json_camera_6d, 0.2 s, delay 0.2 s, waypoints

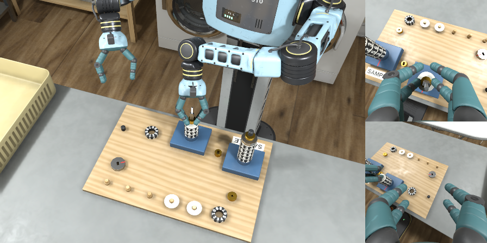R -197 -137 1169, 10 97 23, -99 12 -9, 71, tips 19 -44 131, 19 44 131, -19 44 131, -19 -44 131. L 29 -6 1202, 0 94 35, -100 0 1, 11, tips 19 15 130, 19 -12 129, -19 -18 130, -19 18 131. Camera 1111, 0 -59 -81
{"right": {"position": [-0.197, -0.137, 1.169], "rotation": [0.116, 0.215, -0.970, -0.988, 0.121, -0.092], "gripper": 0.071, "thumb": [0.019, -0.044, 0.131], "index": [0.019, 0.044, 0.131], "middle": [-0.019, 0.044, 0.131], "ring": [-0.019, -0.044, 0.131]}, "left": {"position": [0.029, -0.006, 1.202], "rotation": [-0.007, 0.351, -0.936, -1.000, -0.004, 0.006], "gripper": 0.011, "thumb": [0.019, 0.015, 0.130], "index": [0.019, -0.012, 0.129], "middle": [-0.019, -0.018, 0.130], "ring": [-0.019, 0.018, 0.131]}}

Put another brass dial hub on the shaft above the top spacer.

{"right": {"position": [-0.197, -0.137, 1.169], "rotation": [0.117, 0.216, -0.969, -0.989, 0.118, -0.093], "gripper": 0.072, "thumb": [0.019, -0.044, 0.131], "index": [0.019, 0.044, 0.131], "middle": [-0.019, 0.044, 0.131], "ring": [-0.019, -0.044, 0.130]}, "left": {"position": [0.029, -0.003, 1.207], "rotation": [-0.007, 0.351, -0.936, -1.000, -0.006, 0.006], "gripper": 0.000, "thumb": [0.019, 0.002, 0.124], "index": [0.019, 0.005, 0.121], "middle": [-0.019, 0.008, 0.118], "ring": [-0.019, -0.008, 0.119]}}
